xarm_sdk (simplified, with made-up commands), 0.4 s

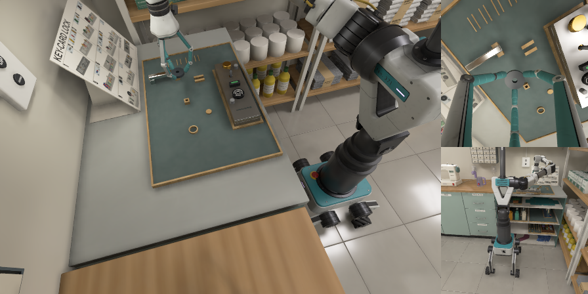R 639 -361 963, 0 0 -100, -50 87 0, 43, tips 0 -27 199, 24 14 199, -25 15 199. Base. Camera 609 313 1466, -7 -53 -84, -97 24 -7
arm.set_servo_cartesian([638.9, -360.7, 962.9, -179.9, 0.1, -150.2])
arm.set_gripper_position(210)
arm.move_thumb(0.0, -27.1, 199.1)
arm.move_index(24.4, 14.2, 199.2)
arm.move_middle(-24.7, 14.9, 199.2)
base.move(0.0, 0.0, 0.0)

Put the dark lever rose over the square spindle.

arm.set_servo_cartesian([539.3, -347.4, 975.3, -180.2, -0.2, -150.2])
arm.set_gripper_position(138)
arm.move_thumb(0.0, -19.2, 197.8)
arm.move_index(13.4, 9.2, 196.2)
arm.move_middle(-13.9, 8.2, 196.7)
base.move(-0.1, 0.0, 0.0)
